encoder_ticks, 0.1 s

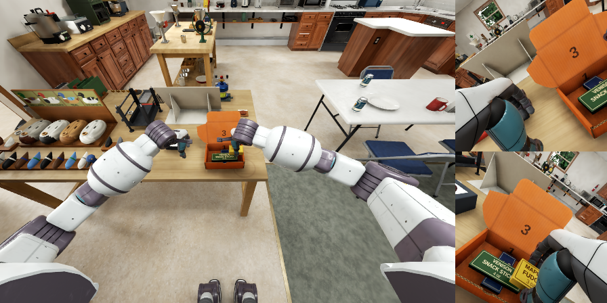R joints 60 35 -69 110 25 -82 67, 649 -45 926, -1 0 -100, 100 2 -1, 44, tips 21 25 153, 30 89 155, 6 89 154. L joints 34 43 -35 115 25 -78 43, 642 224 926, 1 1 -100, -100 -1 -1, 55, tips 21 -21 153, 30 -96 155, 6 -96 155. Torso joints 558. Base. Head 0 50. Camera 120 0 1534, 64 0 -77, 0 -100 0
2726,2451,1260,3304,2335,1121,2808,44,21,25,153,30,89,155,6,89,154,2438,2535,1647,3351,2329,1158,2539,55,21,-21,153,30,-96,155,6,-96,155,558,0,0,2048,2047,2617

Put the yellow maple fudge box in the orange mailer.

2725,2415,1249,3280,2316,1115,2818,29,22,37,151,30,82,153,6,84,153,2405,2607,1692,3336,2391,1222,2505,55,21,-21,153,30,-96,155,6,-96,155,558,0,0,2048,2047,2616
